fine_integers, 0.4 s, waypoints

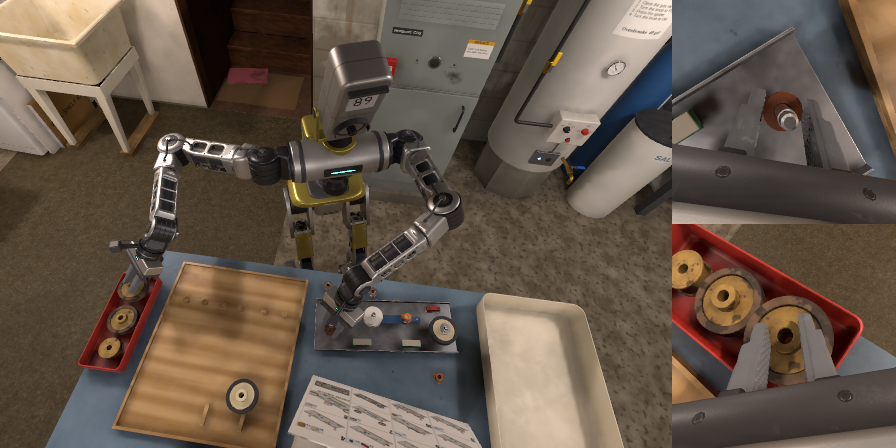R 260 -651 69, 31 -64 -71, -90 -44 0, 25. L 497 -118 34, 23 -36 -91, -84 -54 0, 33. Base. Camera 776 -221 1014, -53 17 -83, 23 97 5
26022,-65113,6886,21845,-13704,9069,2539,49688,-11824,3446,25279,-13777,5642,3266,0,0,0

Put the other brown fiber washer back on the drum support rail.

26026,-65011,4641,21857,-13702,9049,1640,49665,-11789,3238,25283,-13781,5615,1988,-4,2,-2
